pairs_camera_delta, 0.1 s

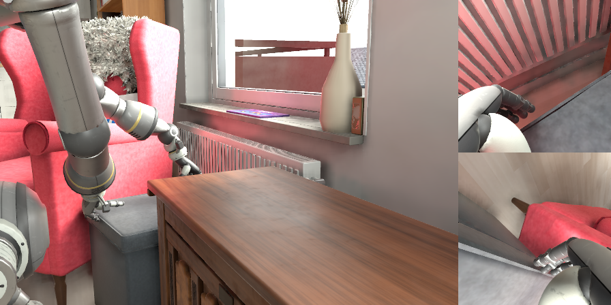R -357 174 1284, 43 29 85, -83 49 26, 81, tips 13 -11 103, 17 86 105, 3 85 106, -11 90 102, -24 88 86. L -132 126 1465, -9 98 -20, -82 -18 -54, 81, tips 13 11 103, 18 -87 105, 3 -89 105, -10 -90 102, -24 -88 86. Camera 792, -1 -98 -18

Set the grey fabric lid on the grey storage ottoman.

R: position x=-2 y=-38 z=-8 rotation rx=+0.0 ry=+0.0 rz=+0.1 grip=-1 thumb thumb_x=+0 thumb_y=+0 thumb_z=+0 index index_x=+0 index_y=+3 index_z=-1 middle middle_x=+0 middle_y=+4 middle_z=-1 ring ring_x=+0 ring_y=+0 ring_z=+0 | L: position x=+2 y=-30 z=-4 rotation rx=+0.3 ry=-0.3 rz=-0.4 thumb thumb_x=+0 thumb_y=+0 thumb_z=+0 index index_x=+0 index_y=-1 index_z=-1 middle middle_x=+0 middle_y=+0 middle_z=+0 ring ring_x=+0 ring_y=+0 ring_z=-1 little little_x=+0 little_y=+0 little_z=+0
